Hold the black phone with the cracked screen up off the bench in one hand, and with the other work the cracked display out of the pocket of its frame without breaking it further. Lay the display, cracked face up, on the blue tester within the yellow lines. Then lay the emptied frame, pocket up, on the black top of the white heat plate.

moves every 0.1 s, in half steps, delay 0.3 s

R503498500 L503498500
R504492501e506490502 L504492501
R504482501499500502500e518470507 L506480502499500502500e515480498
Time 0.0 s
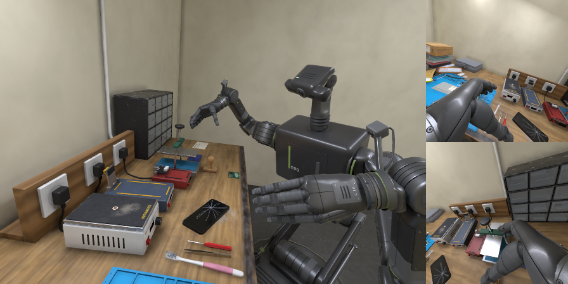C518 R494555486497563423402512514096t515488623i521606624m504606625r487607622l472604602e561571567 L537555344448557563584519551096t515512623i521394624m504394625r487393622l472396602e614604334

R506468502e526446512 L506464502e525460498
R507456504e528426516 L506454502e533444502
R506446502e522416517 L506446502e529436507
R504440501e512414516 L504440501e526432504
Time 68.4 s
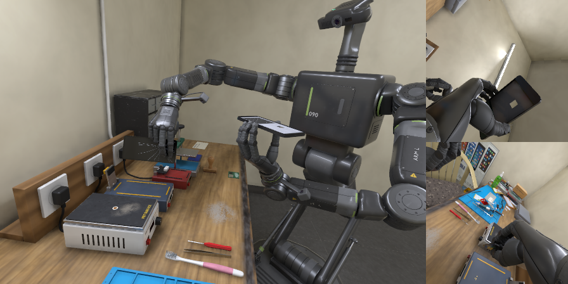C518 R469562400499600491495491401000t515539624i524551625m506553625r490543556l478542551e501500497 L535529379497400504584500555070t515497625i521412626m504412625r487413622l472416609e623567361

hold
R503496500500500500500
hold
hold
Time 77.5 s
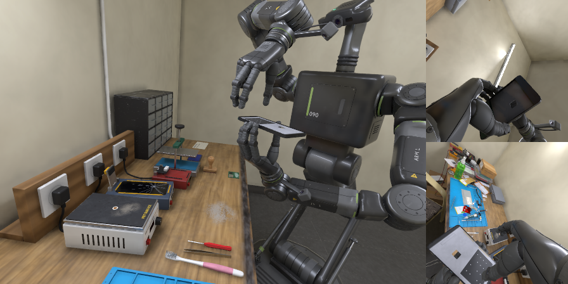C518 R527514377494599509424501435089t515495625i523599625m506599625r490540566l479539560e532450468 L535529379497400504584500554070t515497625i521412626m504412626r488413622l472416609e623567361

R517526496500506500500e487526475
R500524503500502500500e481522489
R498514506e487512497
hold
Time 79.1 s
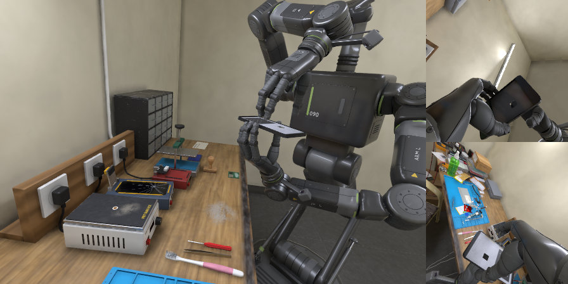C518 R540518370494599511416500446089t515495625i523599625m506599625r490540566l479539560e540453453 L535529379498400504584500555070t515497625i521412626m504412626r488413622l472416609e623567362

R500516506
hold
hold
hold
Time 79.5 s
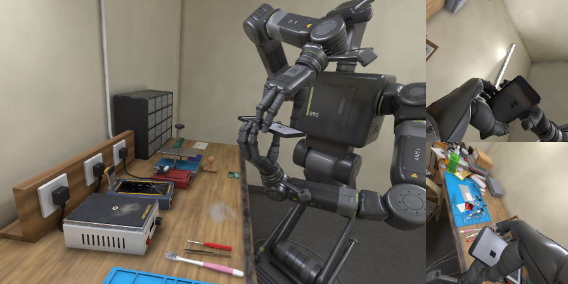C518 R540526371494599511415501447089t515495625i523599625m506599625r490540566l479539560e536458452 L535529379497400504584500554070t515497625i521412626m504412626r488413622l472416609e623567361

Lt500465496i500519499r499505500
Rt500504500i500495500m500495500
hold
Rt500504500i500496500m500495500
Rt500504500i500495500m500495500
Rt500504500m500495500
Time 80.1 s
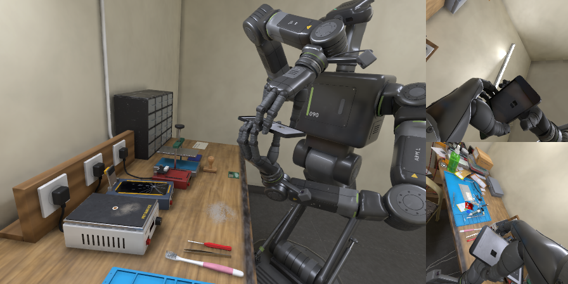C518 R541526372494599511415501447084t515497625i523596626m506597625r490540566l479539560e536458452 L535529379498400504584500555070t515497625i521412626m504412626r487413622l472416609e623567361

Rt500504500i500495500m500495500
Rt500503500i500501500m501500500
Rt500499500i501500500m500499500
Rt500511501i500494501m500494500r500501499l500500499
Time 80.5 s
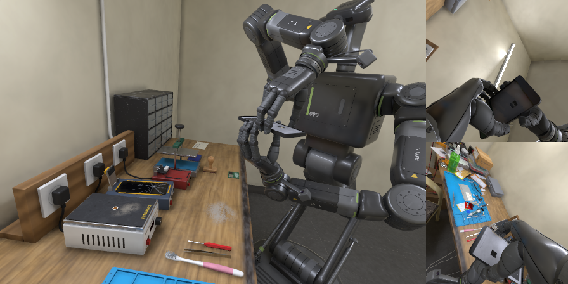C518 R540526372494599511415500447073t515502625i523591625m506591625r490540566l479539560e536458452 L535529379498400504584500555070t514497625i521412626m504412626r487413622l472416609e623567361

Rt501523499i499487500m500487499r500500497l501500497
Rt501533497i499483500m500483498
Rr500500497l501501497
Rt501531496i499483499m499483497r500500497l501500497
Rr500500497l500500498
Rt502531496r500500497l500500498
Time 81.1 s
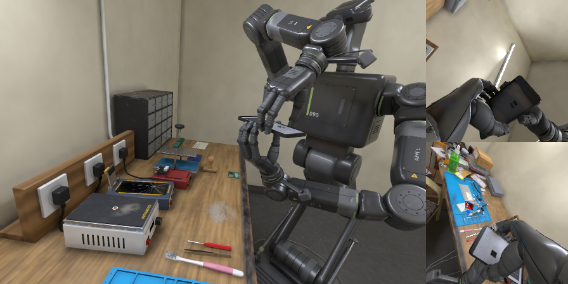C518 R541526372494599511415501447069t515505625i524590626m506590625r490540563l479539557e536458452 L535529379498400504584500555070t514497625i521412626m504412626r487413622l472416609e623567361

hold
Rm500484498r500501497l500501498
Lt502465496r501505500
hold
Rr499501499l500501499
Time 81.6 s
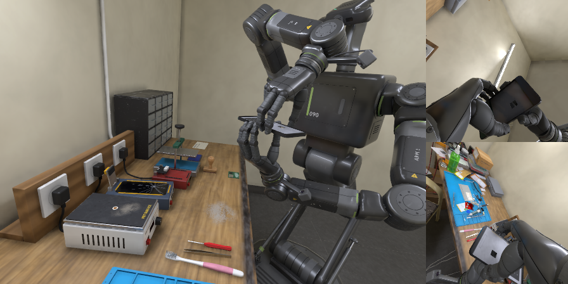C518 R540526372494599511415500447069t515505625i524589625m506590625r491540559l479540553e536458452 L535529379498400504584500555070t514497625i521412626m504412626r487413622l472416609e623567361

hold
hold
Rr500501499l500501499
R503498503
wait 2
Lt501482500i499509500m500506500r500502500
Lt499500500i499500500m500500501r499500500
Lt500501500i500499500m500499500r500499500l500499500
Lt500501500i500498500m500498499r500498500l500498500
Lt500501500i501498500m500497499r500497500l500498500
Lt500501500i500497500m500497500r500497500l500497500
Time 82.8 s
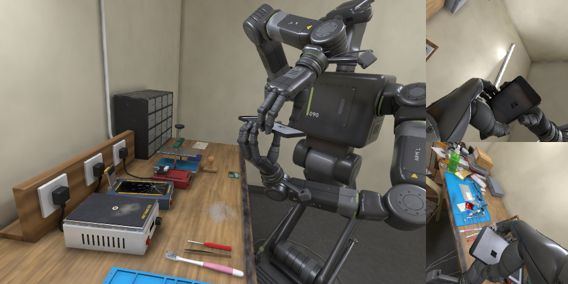C518 R541526372494599511415501447069t515505625i524589625m506590625r490542556l478542551e536458452 L535529379498400504584500555072t515499625i521412626m504411626r487412622l472416609e623567361

Lt500507500i500492500m500491500r500490500l501493499
Lt500507500i500492500l501490497
Lt500504500l500492497
Lt500499500l499494497
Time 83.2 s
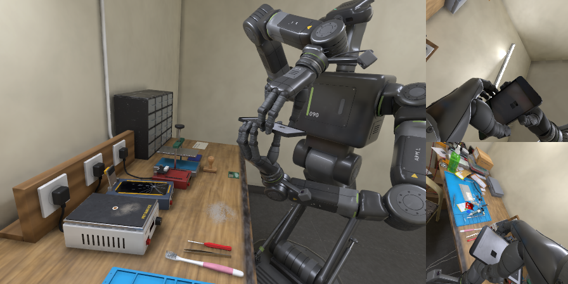C518 R541526372494599511415501447069t515505625i524589625m506590625r490542556l478542551e536458452 L535529379498400504584500555078t515501625i521408626m504408626r487409622l472412609e623567361

hold
hold
hold
hold
hold
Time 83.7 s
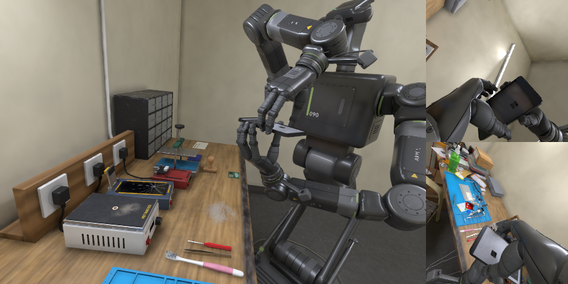C518 R541527372494599511415501447069t515505625i524589625m506589625r490542556l478542551e536458452 L535529379498400504584500555089t515505625i521401626m504401625r487401622l473404606e623567361

L500498503
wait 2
R500488503 L500520503
R500480503 L502542501
R495476503500498500500 L507548498497500497500
R486480504500494500500 L515532492493500496500
R466484505500486500500 L526508483488498492500
R447488507500480500500 L535488475484498488500
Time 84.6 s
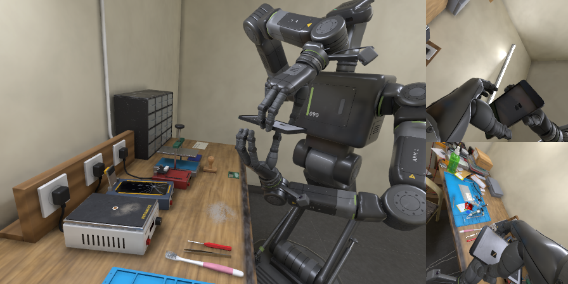C518 R541524372494599511415501447069t515505625i524589625m506589625r490542556l478542551e536458452 L535535379497400504584500555089t515505625i521401626m504401625r487401622l473404607e623568363

R424492508500472500500 L540470469479496484500e564466439
R409496511500466500500 L545460467478498483500e568456434
R399500513500462500500 L546456466475498483500e574450437
R400500511500462500500 L547458467475498483500e575448444
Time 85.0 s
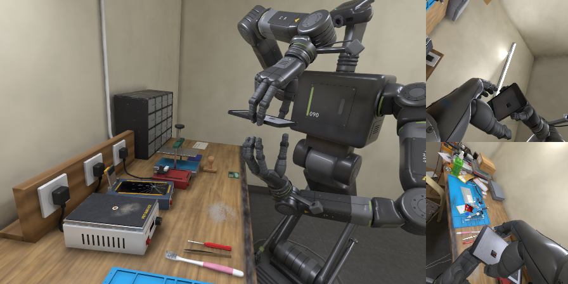C518 R533522372493599510421501438069t515505625i524589625m506589625r490542556l478542551e532458456 L540536375491401512583499555089t515505625i521401626m504401625r487401622l473404607e630568358

R400500511499464502500 L547456467476496485500e576442449
R403500511499464502500 L547456467476496485500
R402502512500462500500 L547456467476496485500
R404502512500464500500 L547456467476496485500
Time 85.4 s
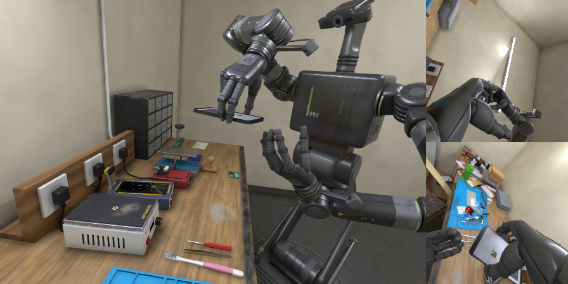C518 R513522374491599508439501420069t515505625i524589625m506589625r490542556l478542551e520464467 L548528369479406528582499557089t515505625i521401626m504401625r487401622l473404607e644558346

R403504511500464500500 L547456467476498482500
R407504509499464502500e476546506 L546454466476498482500
R410504509500464500500e483548498 L547454467475498483500
R413504509499466502500e488546487 L547454467476496485500
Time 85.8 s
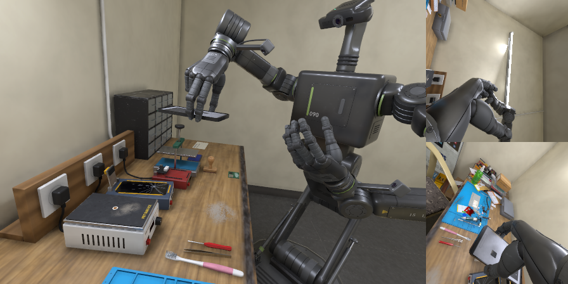C518 R493523375489599506461501408069t515505625i524589625m506589625r490542556l478542551e512473474 L557520362468415542580499559089t515505625i521401626m504401625r487401622l473404607e660546338

R411506510500466500500e495546469 L547454467476496485500
R416504509499468502500 L546454466476496485500
R445502508499478502500 L546454468476498485500
R478500504 L542458470478498483500
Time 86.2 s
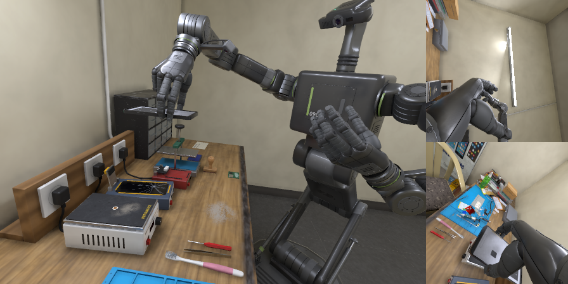C518 R475524377488599502483500401069t515505625i524589625m506589625r490542556l478542551e508483474 L566512356457427554579499561089t515505625i521401626m504401625r487401622l473404607e676531335

L530470481485498490500
R502496504
hold
L497498503500500500500
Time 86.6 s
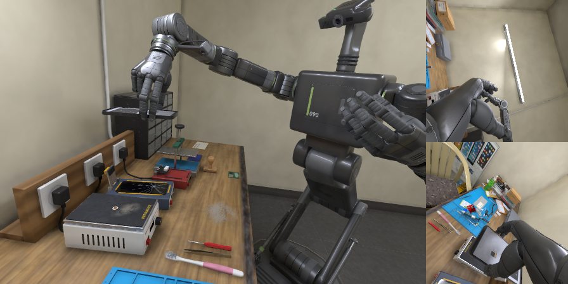C518 R466525377488599501496500400069t515505625i524589625m506589625r490542556l478542551e508489468 L574505349449442563578500563089t515505625i521401626m504401625r487401622l473404607e690518339

hold
hold
R502500504e495510496 L502500504
R500512503500500500500e494534495 L500512503e498516499
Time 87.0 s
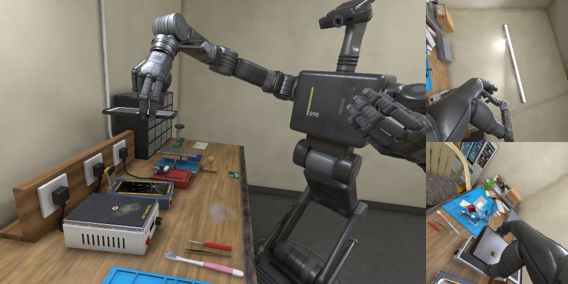C518 R466525378488599501496500400069t515505625i524589625m506589625r490542556l478542551e508489468 L575504349449443564578500563089t515505625i521401626m504401625r487401622l473404607e692516339

R499530502e488560492 L497528503e498534499
R499544502501500498500e486576495 L496542502501500498500e498544499
R499550502e484580497 L499548502e498546499
R499546504e484570500 L500544503e500542497
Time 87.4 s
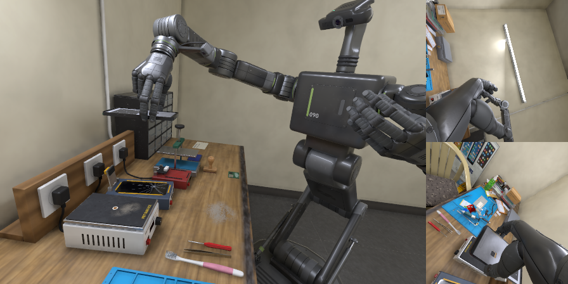C518 R466527378488599501496500400069t515505625i524589625m506589625r490542556l478542551e508491468 L575506349449443564578500563089t515505625i521401626m504401625r487401622l473404607e692516339

R499536504e486558501 L500534503e500538497
R500534503e486556498 L500534503e498536496
R502540501e486564495 L500540503e498540496
R502538501e486560495 L500538503e498538496
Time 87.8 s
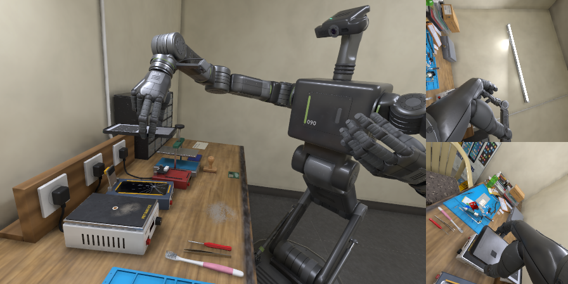C518 R465537377488599501495501400069t515505625i524589625m506589625r490542556l478542551e505506467 L574515349448443563578499563089t515505625i521401626m504401625r487401622l473404607e692525339

R500534503e486554498 L500534503e500534497
R500534503500500500500e486554498 L500532503e498532496
R500540503e484562497 L500538503e498536496
R500542503e484566494 L500540503e497538495
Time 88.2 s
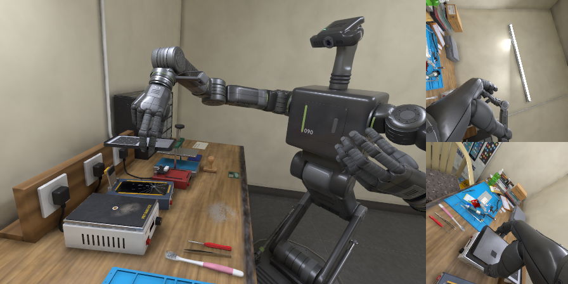C518 R465545377488599501496501400069t515505625i524589625m506589625r490542556l478542551e502518467 L574523348448443563578499563089t515505625i521401626m504401625r487401622l473404607e691533338

R500536503e484562494 L500538503e498534496
R502534504e484562494 L502536504e498532496
R502534504e484562494 L502534504e497530495
R500534503e482564493 L502534504e497528495
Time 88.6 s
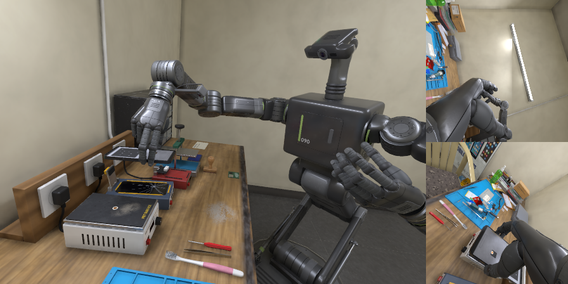C518 R465553377489599502496501400069t515505625i524589625m506589625r490542556l478542551e499530467 L574531348448443563578499563089t515505625i521401626m504401625r487401622l473404607e691540338

R502530504e482568490 L502532504e497526495
R502524504e482568487 L502528504e495522496
R503508505499500502500e489550485 L503514505
R505494504e499526489 L505498507499500502500
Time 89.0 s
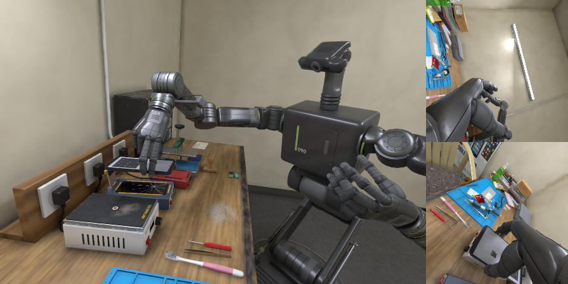C518 R465561377488599501496501400069t515505625i524589625m506589625r490542556l478542551e495543466 L574539349448443563578499563089t515505625i521401626m504401625r487401622l473404607e691545337

R505488504
hold
hold
L497502500
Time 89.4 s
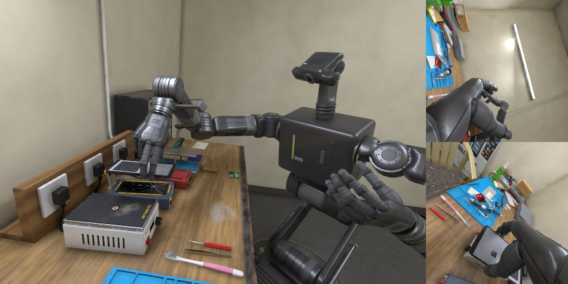C518 R466562378488599501495500400069t515505625i524589625m506589625r490542556l478542551e493553464 L575541349448443564578500563089t515505625i521401626m504401625r487401622l473404607e691547337

R499502502
R490512494
R476526482
R467538474
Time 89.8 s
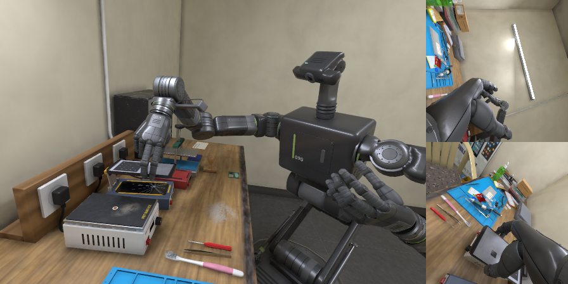C518 R466563378488599501496501400069t515505625i524589625m506589625r490542556l478542551e493553464 L575541349448443564578500563089t515505625i521401626m504401625r487401622l473404607e691547337

R463538473
R463538473
R463536473499500502500
R464536471
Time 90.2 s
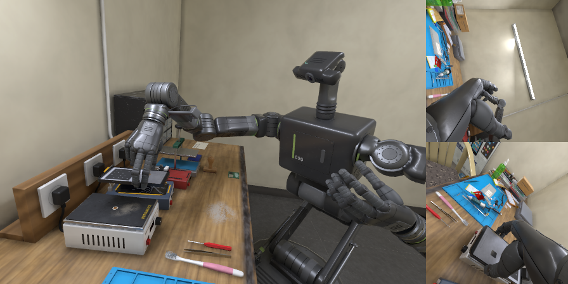C518 R461568374488599501496501400069t515505625i524589625m506589625r490542556l478542551e494553461 L575541349448443564578500563089t515505625i521401626m504401625r487401622l473404607e691547337

R464534471
R476524482
R490510494
hold
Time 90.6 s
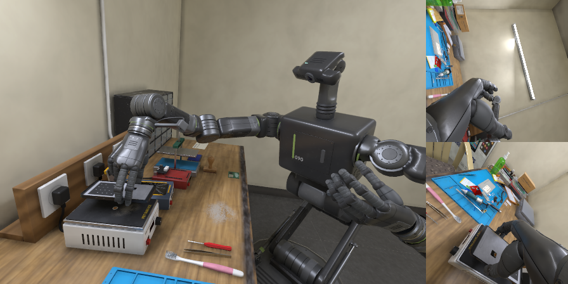C518 R453576368488599501496501400069t515505625i524589625m506589625r490542556l478542551e497553453 L575541349448443564578500563089t515505625i521401626m504401625r487401622l473404607e691547337

hold
hold
R503500503
R503504505
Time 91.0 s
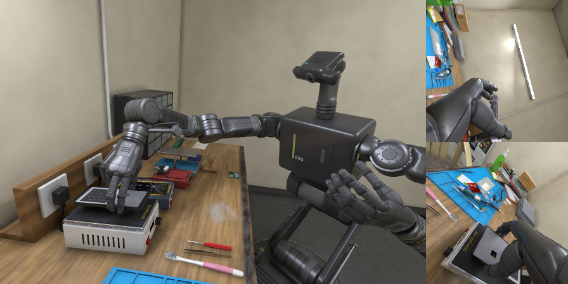C518 R451578366488599501496500400069t515505625i524589625m506589625r490542556l478542551e500551449 L575541349448443564578500563089t515505625i521401626m504401625r487401622l473404607e691547337

R503508505
R502510507t501532496r500501500
R503510508499502502500
R503508508
R502510507
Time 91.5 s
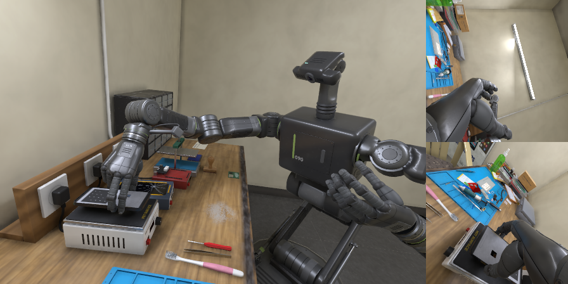C518 R451579366488599501496500400069t515505625i524589625m506589625r490542556l478542551e499552450 L575542349448443564578500563089t515505625i521401626m504401625r487401622l473404607e691547337

R502508504
R502510504
R502510504
R502510504
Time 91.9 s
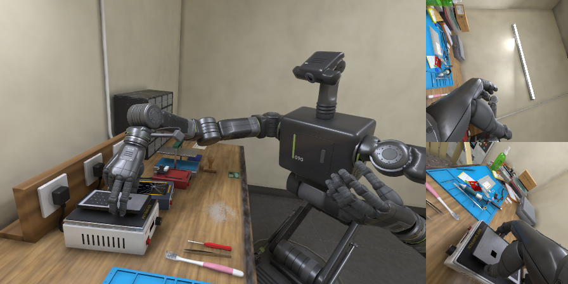C518 R452582367487599501495500400069t515505625i524589625m506589625r490543556l478542551e498555452 L575542349448443564578500563089t515505625i521401626m504401625r487401622l473404607e691547337

R500510503
R500510503
R500496503
R500496503
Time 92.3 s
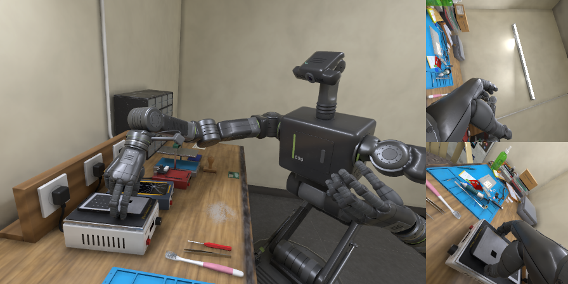C518 R452584367487599501495500400069t515505625i524589625m506589625r490543556l478542551e498557453 L575542349448443564578500563089t515505625i521401626m504401625r487401622l473404607e691547337

hold
hold
hold
hold
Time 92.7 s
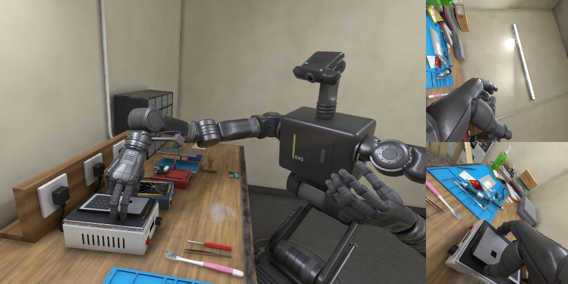C518 R452584367487599500495500400069t515505625i524589625m506589625r490543556l478542551e498557453 L575542349448443564578500563089t515505625i521401626m504401625r487401622l473404607e691547337

Rt500518499i500491500m500491499
Rt500502500i500499500m500499500
Rt500499500i500501500m500501500
Rt500499500i500502500m500502500
Rt500499500i500502500m500502500
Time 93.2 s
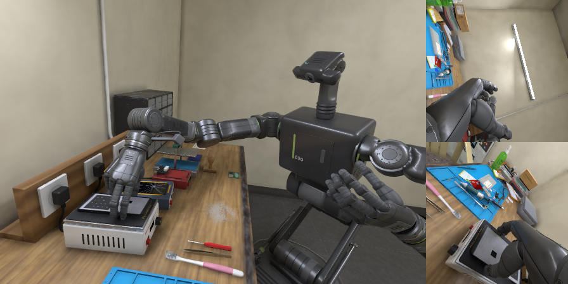C518 R452584367487599501495500400070t515504625i524589625m506589625r490543556l478542551e498557452 L575542349448443564578500563089t515505625i521401626m504401625r487401622l473404607e691547337

Rt500499500i500503500m500503500
Rt500493500i500508500m500507500r500498502l500499501
Rr500497504l501498505
Rr500498506l500499503
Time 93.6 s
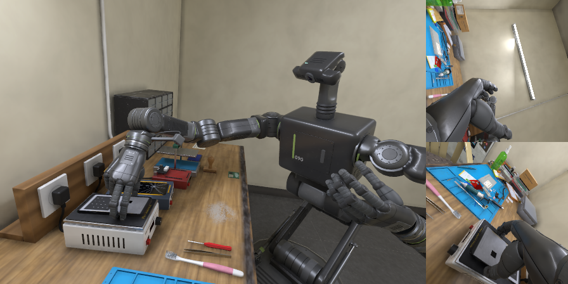C518 R452584367487599501495500400075t515502624i524591625m506592625r490543556l478542551e498557452 L575542349448443564578500563089t515505625i521401626m504401625r487401622l473404607e691547337

Rm500502500l501498505
Rr500500502l500499504
Rr500500502
Rr500500502l500500502
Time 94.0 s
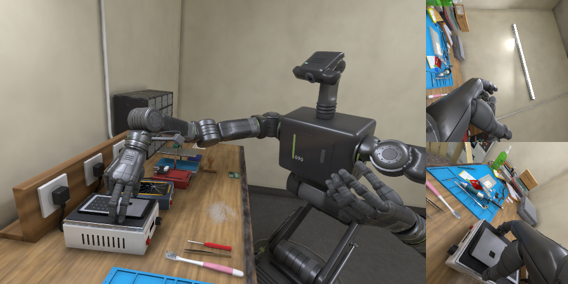C518 R452584367487599501495500400089t515495624i524599625m506598625r490540560l478540554e498557452 L575542349448443564578500563089t515505625i521401626m504401625r487401622l473404607e691547337

Rr500500502
Rr500500502l501500501
R500496503r500500502
R500482503
R502464504
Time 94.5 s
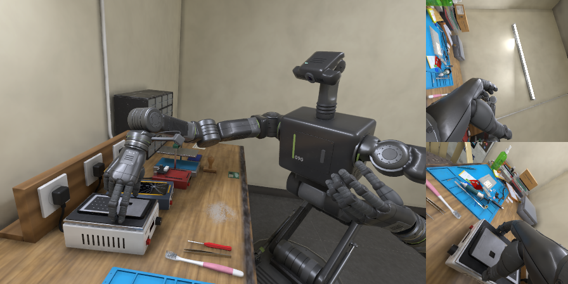C518 R452584367487599501495500400090t515494624i524600625m506599625r490540564l478539559e498557452 L575542349448443564578500563089t515505625i521401626m504401625r487401622l473404607e691547337

R503450505
R505446507
R512442511
R518438516
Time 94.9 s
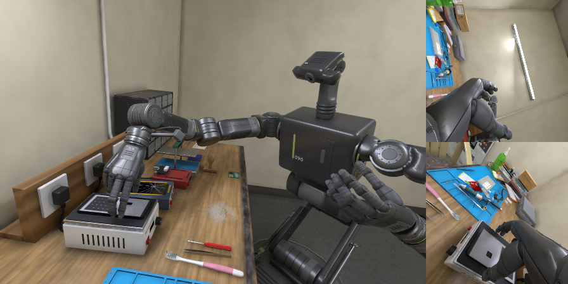C518 R452580367487599501495500400090t515494624i524599625m506599625r490540566l479539559e498555452 L575542349448443564578500563089t515505625i521401626m504401625r487401622l473404607e691547337

R523434523
R527428526
R529424528
R530428526
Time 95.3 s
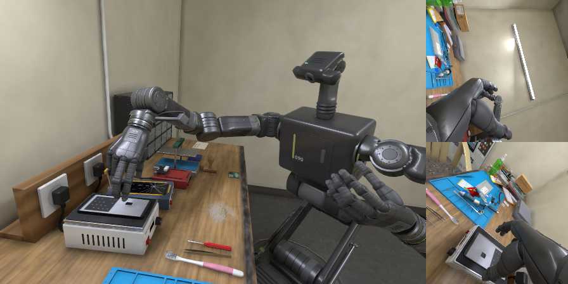C518 R454569369487599501495500400090t515494624i524599625m506599625r490540566l479539559e498550452 L575542349448443564578500563089t515505625i521401626m504401625r487401622l473404607e691547337

R520452520
R509478511
hold
hold
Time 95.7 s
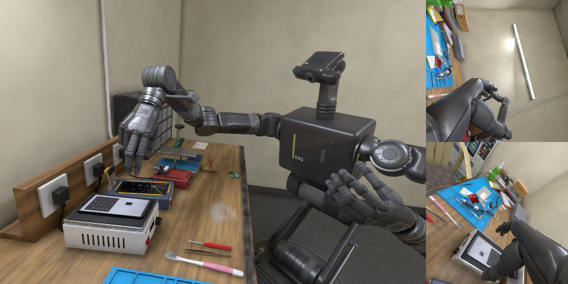C518 R460555373487599500495500400090t515494624i524599625m506599625r490540566l479539559e496546456 L575542349448443564578500563089t515505625i521401626m504401625r487401622l473404607e691547337

hold
hold
hold
hold
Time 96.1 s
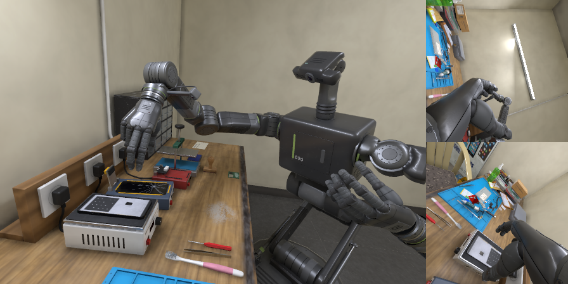C518 R460554374487599501495500400090t515494624i524599625m506599625r490540566l479539559e496545456 L575542349448443564578500563089t515505625i521401626m504401625r487401622l473404607e691547337

hold
hold
hold
hold
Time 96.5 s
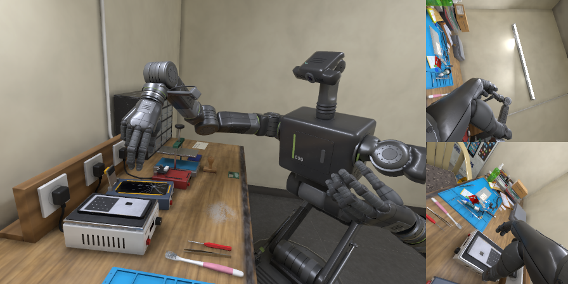C518 R460554374487599501495500400090t515494624i524599625m506599625r490540566l479539559e496545456 L575542349448443564578500563089t515505625i521401626m504401625r487401622l473404607e691547337

hold
hold
hold
hold
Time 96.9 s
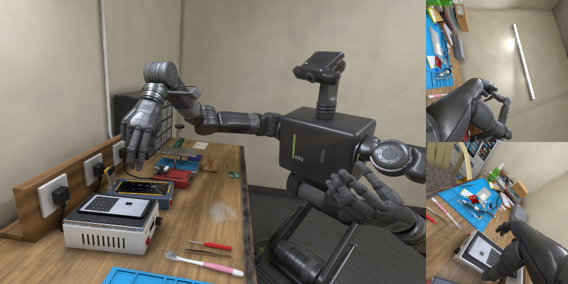C518 R460554374487599501495500400090t515494624i524599625m506599625r490540566l479539559e496545456 L575542349448443564578500563089t515505625i521401626m504401625r487401622l473404607e691547337

done
